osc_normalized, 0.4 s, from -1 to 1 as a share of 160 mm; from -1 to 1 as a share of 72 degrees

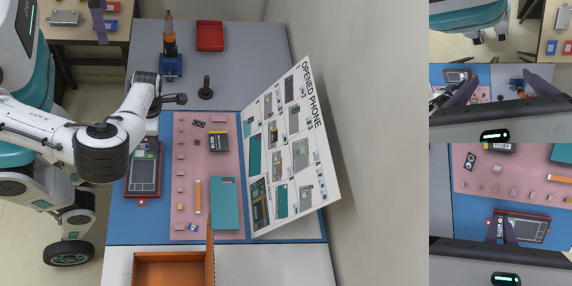R 388 -154 39, 0 0 -100, -14 -99 0, 13. L 292 90 285, 0 0 -100, 0 100 0, 128. Base. Camera 398 -758 981, 15 52 -84, 98 -17 7

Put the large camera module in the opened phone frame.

[0.002, 0.002, 0.001, 0.000, 0.000, 0.000, 0.56, 0.000, 0.000, 0.000, 0.000, 0.000, 0.000, -1.00, 0.000, 0.000, 0.000]
